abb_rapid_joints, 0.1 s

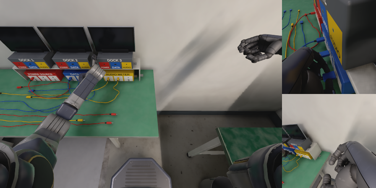R joints 78 88 -71 61 140 -87 -3, 480 -384 1143, -16 81 -56, 98 20 0, 11, tips 17 29 107, 18 66 108, 6 43 74, -10 40 66, -22 39 60. L joints 31 48 -60 64 -6 -84 124, 645 349 831, 49 4 -87, 5 -100 -2, 5, tips 15 -33 106, 18 -60 109, 6 -45 63, -10 -43 56, -22 -42 51. Torso joints 559. Base. Head 0 54. Camera 105 -1 1411, 59 0 -81, 0 -100 0
T_ROB_R: MoveAbsJ [78.1,87.8,-70.6,61.2,139.6,-86.6,-2.7], vmax, fine, tool0;
T_ROB_R: g_MoveTo 11.0;
T_ROB_R: Set_thumb [17.5,28.7,106.8];
T_ROB_R: Set_index [17.9,65.9,107.5];
T_ROB_R: Set_middle [6.0,43.3,74.3];
T_ROB_R: Set_ring [-9.8,40.2,66.2];
T_ROB_R: Set_little [-21.5,38.9,59.9];
T_ROB_L: MoveAbsJ [31.4,48.4,-59.7,63.8,-6.1,-84.1,123.6], vmax, fine, tool0;
T_ROB_L: g_MoveTo 4.6;
T_ROB_L: Set_thumb [15.2,-32.9,106.4];
T_ROB_L: Set_index [17.9,-60.3,109.0];
T_ROB_L: Set_middle [6.5,-44.7,62.6];
T_ROB_L: Set_ring [-9.8,-42.7,55.7];
T_ROB_L: Set_little [-21.8,-41.8,50.6];
Set_torso [559.3];
Set_base [0.0,0.0,0.0];
Set_head [0.1,54.0];

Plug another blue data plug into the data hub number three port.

T_ROB_R: g_MoveTo 11.6;
T_ROB_R: Set_thumb [17.5,28.6,106.8];
T_ROB_R: Set_index [17.6,65.3,107.6];
T_ROB_R: Set_middle [6.0,43.3,74.6];
T_ROB_R: Set_ring [-9.6,40.3,66.4];
T_ROB_R: Set_little [-21.3,39.3,59.9];
T_ROB_L: MoveAbsJ [31.7,48.2,-59.8,63.9,-6.2,-83.8,123.5], vmax, fine, tool0;
T_ROB_L: g_MoveTo 6.8;
T_ROB_L: Set_thumb [15.2,-30.9,106.3];
T_ROB_L: Set_index [17.9,-62.3,109.0];
T_ROB_L: Set_middle [6.5,-44.8,62.6];
T_ROB_L: Set_ring [-9.9,-42.8,55.6];
T_ROB_L: Set_little [-21.5,-41.9,50.5];
Set_base [0.1,0.0,0.0];
Set_head [-0.1,53.8];
